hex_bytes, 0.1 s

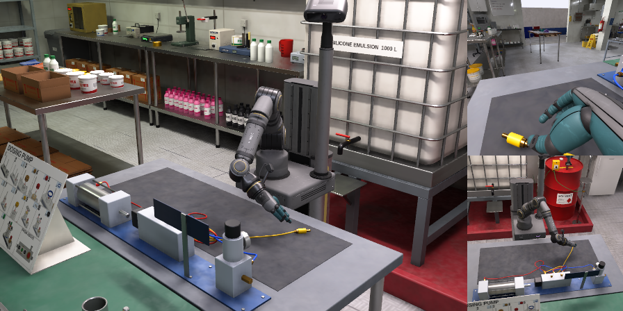R 158 753 1475, 70 71 9, 9 4 -100, 12, tips 13 22 104, 13 57 106, 5 37 62. Base. Camera 1696, -1 34 94, 100 2 0

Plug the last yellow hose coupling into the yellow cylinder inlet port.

7FB807876800800800DB5800800800800800800800800800800800800
